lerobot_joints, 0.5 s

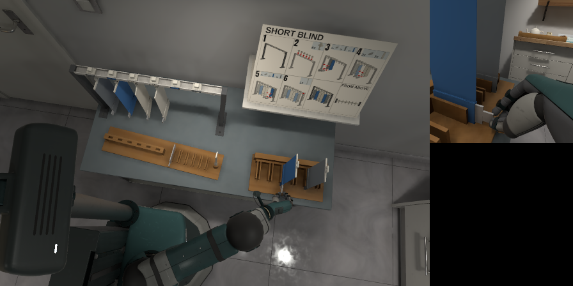R joints -34 60 115 -51 45, 515 347 39, 12 59 -80, 99 -1 14, 4, tips 15 38 124, 21 56 125, 4 57 126. Torso joints 658. Base. Camera 232 175 1316, -3 27 -96, 99 15 1
{"j1.pos": -33.9, "j2.pos": 59.9, "j3.pos": 114.6, "j4.pos": -51.2, "j5.pos": 44.9, "grip.pos": 4, "thumb_x.pos": 15.4, "thumb_y.pos": 37.9, "thumb_z.pos": 124.1, "index_x.pos": 20.9, "index_y.pos": 56.0, "index_z.pos": 125.3, "middle_x.pos": 4.3, "middle_y.pos": 56.8, "middle_z.pos": 125.5, "t1.pos": 658.5, "forward.pos": 0.0, "left.pos": 0.0, "turn_left.pos": 0.0}

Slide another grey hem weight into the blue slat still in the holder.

{"j1.pos": -34.5, "j2.pos": 60.1, "j3.pos": 113.3, "j4.pos": -50.0, "j5.pos": 45.1, "grip.pos": 1, "thumb_x.pos": 16.1, "thumb_y.pos": 44.9, "thumb_z.pos": 122.6, "index_x.pos": 21.0, "index_y.pos": 50.6, "index_z.pos": 123.8, "middle_x.pos": 4.3, "middle_y.pos": 53.5, "middle_z.pos": 124.3, "t1.pos": 658.5, "forward.pos": 0.0, "left.pos": 0.0, "turn_left.pos": 0.0}
